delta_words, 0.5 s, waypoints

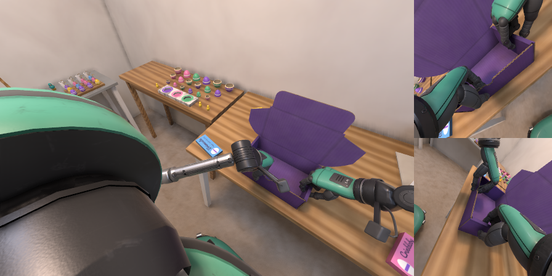R 296 499 196, -8 99 11, -63 -13 77, 0, tips 14 38 123, 16 59 124, 7 45 61, -10 43 56, -22 42 51. L 154 504 262, -3 100 -3, -76 -4 -65, 0, tips 16 -36 124, 21 -50 125, 5 -48 124, -12 -46 121, -28 -82 110. Base. Head 42 44. Camera 549, -5 74 67, 100 6 0

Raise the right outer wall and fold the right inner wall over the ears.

R left 2 up 28 away 1 tipaway 1 cw 2 tipleft 1 open 14t501486501i500512501m500498505r500499503l500499502 L left 3 up 38 away 1 tipaway 1 tipright 1 open 16t500509500i500486501m500488501r500488500l501493499 B500500500 E500500
